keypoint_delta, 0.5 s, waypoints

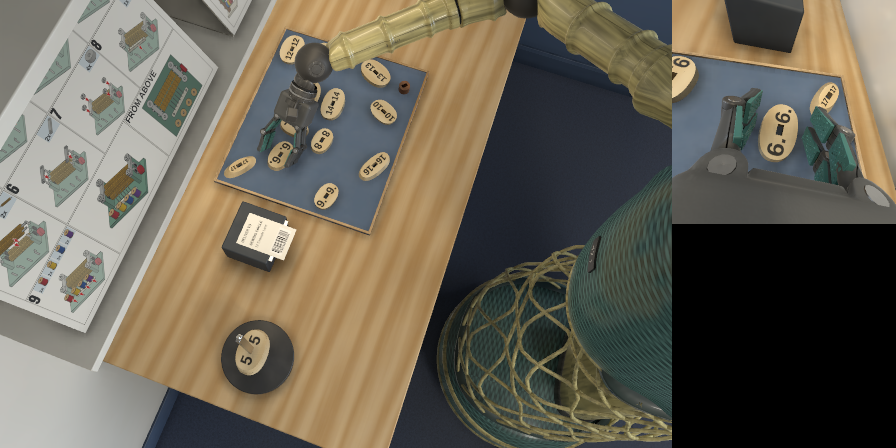R -137 1324 637, -38 70 -60, -84 -1 54, 65. Base. Camera 1369, 0 95 32, 100 0 0

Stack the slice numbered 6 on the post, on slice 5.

R501505500499501501499501501 B500500500
